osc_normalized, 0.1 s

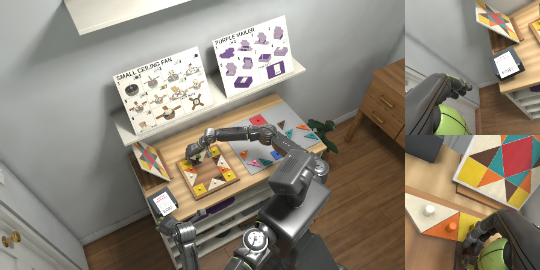R 632 -4 857, 0 0 -100, 64 77 -1, 6, tips 15 35 125, 24 56 125, 6 56 126, -10 42 60, -21 40 54. L 310 399 1124, -1 -1 -100, -100 0 1, 96, tips 15 12 123, 21 -106 124, 4 -106 125, -13 -107 122, -28 -104 102. Base. Camera -173 638 2400, 46 -41 -79, -72 -70 -5

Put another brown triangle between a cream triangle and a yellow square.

[-0.002, 0.000, 0.002, 0.000, 0.000, 0.000, 1.00, 0.000, -0.030, 0.006, -0.002, 0.006, 0.002, 0.000, 0.010, 0.001, 0.000, 0.000, 0.000, 0.000, 0.000, 0.000, 0.000, 0.000, 0.000, 0.000, 0.000, 0.000, -1.00, 0.000, 0.000, 0.000, 0.000, 0.000, 0.000, 0.000, 0.000, 0.000, 0.000, 0.000, 0.000, 0.000, 0.000, 0.000, 0.000, 0.000, 0.000]
